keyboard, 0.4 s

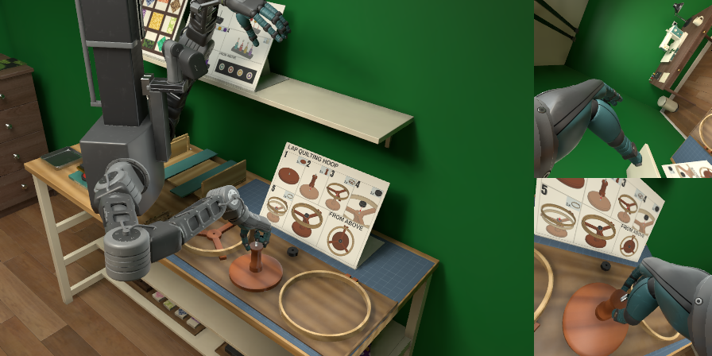R -7 975 1234, 1 100 0, 95 0 32, 22, tips 15 21 124, 16 71 125, 6 45 63, -10 42 56. L 10 365 1305, 56 83 0, -52 36 77, 96, tips 15 12 123, 21 -106 124, 4 -106 125, -13 -107 122. Base. Camera 1098, 1 51 86, 100 -3 0

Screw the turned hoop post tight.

R> w1 e43 x15
